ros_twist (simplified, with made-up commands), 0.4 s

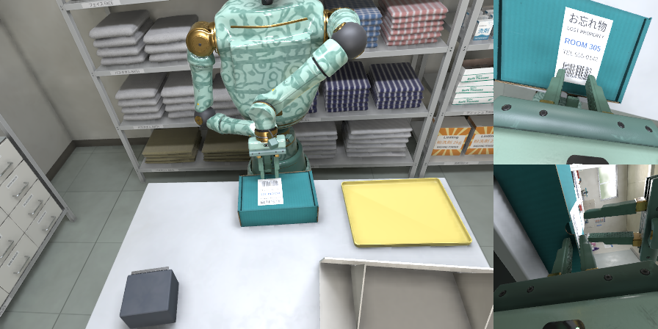R 434 -33 75, 100 1 -7, 7 0 100, 13. L 481 -27 106, 31 1 -95, 2 -100 0, 35. Base. Camera 1234 9 827, -74 -10 -66, -3 99 -11

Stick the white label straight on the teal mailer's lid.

right_twist: {linear: {x: -0.012, y: -0.099, z: 0.091}, angular: {x: 0.01, y: 0.31, z: 0.00}}
right_gripper: {position: 0.013}
left_twist: {linear: {x: 0.015, y: 0.125, z: 0.133}, angular: {x: 0.00, y: 0.01, z: 0.00}}
left_gripper: {position: 0.072}
cmd_vel: {linear: {x: 0.000, y: 0.000}, angular: {z: 0.000}}
